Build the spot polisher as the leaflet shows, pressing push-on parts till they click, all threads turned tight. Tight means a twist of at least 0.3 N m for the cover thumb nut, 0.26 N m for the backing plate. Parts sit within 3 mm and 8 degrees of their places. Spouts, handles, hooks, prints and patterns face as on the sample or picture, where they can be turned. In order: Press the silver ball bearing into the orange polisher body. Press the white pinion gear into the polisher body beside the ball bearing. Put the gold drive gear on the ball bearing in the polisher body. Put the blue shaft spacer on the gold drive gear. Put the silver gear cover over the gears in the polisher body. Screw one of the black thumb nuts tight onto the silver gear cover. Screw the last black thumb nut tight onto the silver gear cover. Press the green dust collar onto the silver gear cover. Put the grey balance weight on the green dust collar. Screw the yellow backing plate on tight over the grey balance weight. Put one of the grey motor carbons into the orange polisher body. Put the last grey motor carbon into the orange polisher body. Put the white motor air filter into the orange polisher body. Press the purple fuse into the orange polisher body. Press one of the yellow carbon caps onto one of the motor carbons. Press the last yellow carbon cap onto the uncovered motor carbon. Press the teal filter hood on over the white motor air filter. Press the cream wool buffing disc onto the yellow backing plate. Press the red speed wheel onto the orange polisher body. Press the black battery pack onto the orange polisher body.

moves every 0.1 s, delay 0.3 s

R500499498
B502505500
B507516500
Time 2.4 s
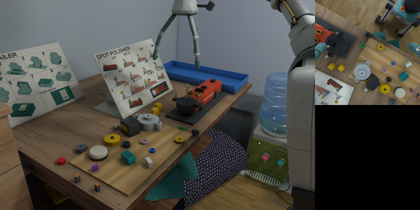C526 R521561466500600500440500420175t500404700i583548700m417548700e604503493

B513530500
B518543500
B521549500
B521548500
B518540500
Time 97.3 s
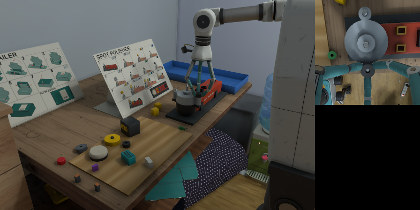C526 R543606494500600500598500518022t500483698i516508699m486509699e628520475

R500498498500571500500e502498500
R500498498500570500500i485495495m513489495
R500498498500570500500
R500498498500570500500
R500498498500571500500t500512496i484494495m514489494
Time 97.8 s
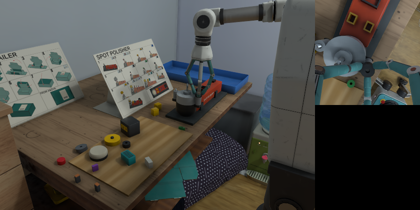C526 R543606494500600500570500429023t500482699i516508699m485508699e629520475

R500498498500569499500t500513496i483494495m515488494
R500498498500563499500
R500498498500554500500t500515496i482493494m518487493
R500498498500535500500t500516495i481491493m520487492
R500498498500517500500
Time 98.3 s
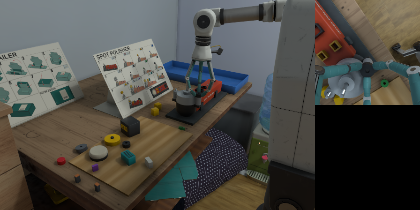C526 R543606494500600500472500404023t500482699i515509699m484508699e629520475

hold
hold
hold
R500498498501501500500t500512496i486493495m515490494
R500498498501502500500t500504499i495498499m505496499
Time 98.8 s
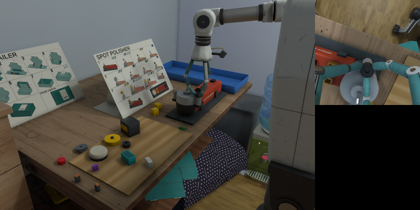C526 R543606494500600499429500429022t500482699i515509699m484507699e628520475

R500498498500499500500t500499500i501500500m499500500
R500498498500491500500t500499500i501501500m499501500
R500499499500471500500t500499500i501501500m499501500e500496501
R500498499500451500500t500498500i502502500m499501500
R500497499500438500500t500498500m498502500
R501497498500433500500i502501500
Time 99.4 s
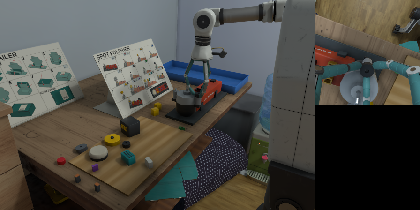C526 R543606494500600500431500428026t500480699i516509699m482508700e628520475

R501497498500431500500i502501500m498502500
R500497499500431500500t500499500
R500497499500431500500m499502500
R500497499500431500500i501500500
R500498498500431500500
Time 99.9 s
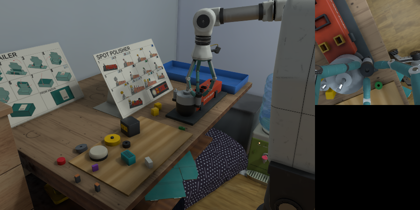C526 R543606494500600500511500401032t500477699i519511699m480510700e628519475

R501499498500431500500
R500500498500431501500
R500500499500431501500e502497500
R501501499500431500500
R500500499501431500500
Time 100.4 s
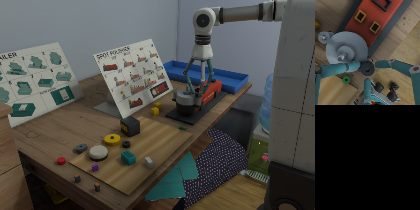C526 R543606494500600500592499461035t500477699i520512699m479512700e628520475

R500500498500431500500
R500500498500433500500t500502500i498499500m503498499
R501499499500448500500t500504500i496498500m505497499
R500499499500468500500t500504500i496498500
R500499499500495500500t500504500i496498500m504498500
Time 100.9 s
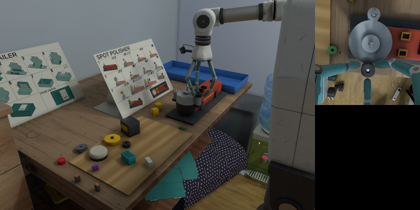C526 R542606494500600500580500560035t500476699i521512699m479512700e628519475

R500499498500518500500t500504500i496497500m504498500
R500499498500541500500t500501500i500499500m500501500
R500499498500557500500t500505498i492496497m507495497
R500499499500567500500t500511496i483492493m515490494
R500499499500570500500i482493494m514490495e502498500
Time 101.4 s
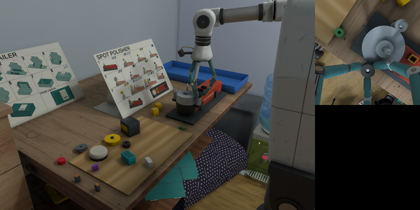C526 R543606494500600500551500586026t500482700i517509700m483510700e628520475

R500498499501571500500m513491495
R500498498501570500500m513491495
R500498498500570500500t500511497m514491495
R501498498500570500500i483492494
R501498498500571500500t500512496i482491493m516490494
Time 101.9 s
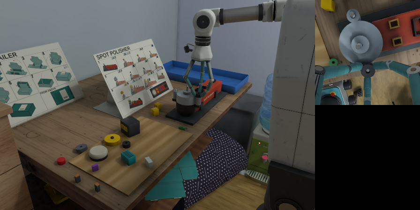C526 R543607494500600500600500507023t500483699i516509699m484509699e628519475

R500498498500571500500t500513496i481491493m517490494
R500498498500571500500t500515495i479490492m519489493
R500498498500570500500e500497501
R500498498500570500500
R500498498500569500500t500512496i484493494m515492494
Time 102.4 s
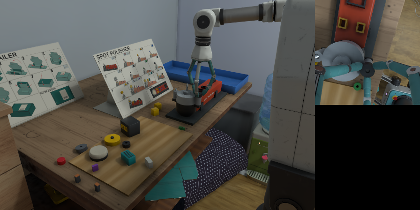C526 R543607495500600500554500416023t500483699i516509699m485508699e629520475

R500498498500564500500t500504499i494497499m505497499
R500498498500553500500t500499500i501500500m499500500
R500498498500532500500t500499500i501501500m499501500
R500499498500507500500t500499500i501501500m499501500
R500498498500477500500t500498500i501502500m498501500
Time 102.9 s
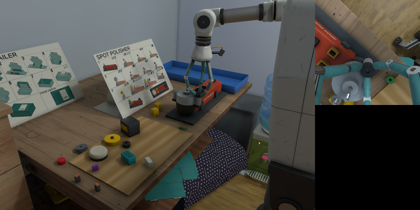C526 R543607495500600500454500411023t500482699i516509699m484508699e629519475

R500498498500452500500t500498500i502502500
R500497498500438500500
R500497499500433500500t500499500m499501500
R500497499500432500500t500499500i501501500m499501500
R500497499501431500500t500499500m499501500
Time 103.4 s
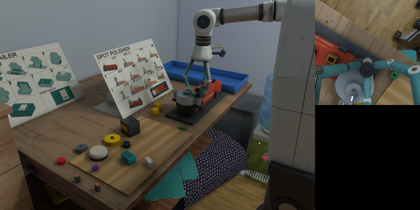C526 R542606494500600500453500412030t500478699i519510700m481510699e629520475

R501497498501431500500t500499500m499501500e502497500
R501498498500431500500
R500498499500431500500
R500499499500431500500
R500500499500431500500
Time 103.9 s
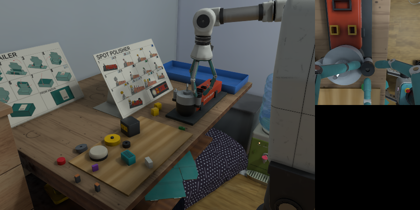C526 R542606494500600500552500415034t500477699i520512700m480511699e628520475

R500500498500432500500
R500500498500432500500
R501500498500431500500
R501500499500431500500
R500500499500434501500t500502500i497498500m502499500e502497500
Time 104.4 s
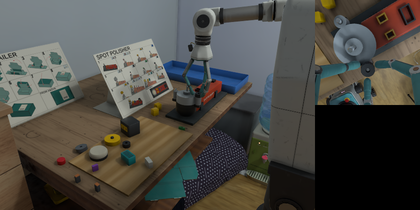C526 R542606494500600500600500503034t500476699i520512700m480512699e628520475

R500500499500449500500t500504500i495497500m504498500
R500498499500468500500t500504500m504498500
R500498498500495500500t500504500i495497500m504498500
R500499498500518500500t500504500i499499500m504498500
R500499498500542500500t500501500m501500500
